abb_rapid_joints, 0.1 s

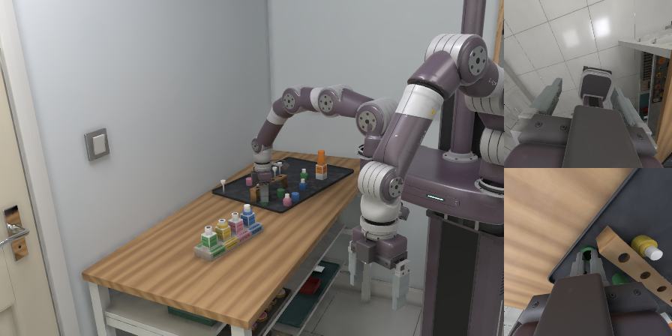R joints 84 78 4 60 0 38 -58, 113 -700 28, 0 -1 -100, -44 -90 0, 13. L joints -2 35 14 95 0 37 2, 482 172 212, 0 0 -100, 0 -100 0, 94. Torso joints 800. Base. Camera 1115 688 742, -53 -78 -32, -81 58 -5
T_ROB_R: MoveAbsJ [84.1,77.8,4.3,59.9,0.1,37.6,-58.0], vmax, fine, tool0;
T_ROB_R: g_MoveTo 13.3;
T_ROB_L: MoveAbsJ [-2.1,34.7,14.1,94.6,0.0,36.7,2.1], vmax, fine, tool0;
T_ROB_L: g_MoveTo 94.0;
Set_torso [799.9];
Set_base [0.0,0.0,0.0];

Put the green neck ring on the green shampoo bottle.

T_ROB_R: MoveAbsJ [84.1,78.7,4.2,59.1,0.1,37.5,-58.1], vmax, fine, tool0;
T_ROB_L: MoveAbsJ [-2.1,34.7,14.1,94.5,-0.1,36.7,2.2], vmax, fine, tool0;
Set_base [0.0,-0.1,0.0];
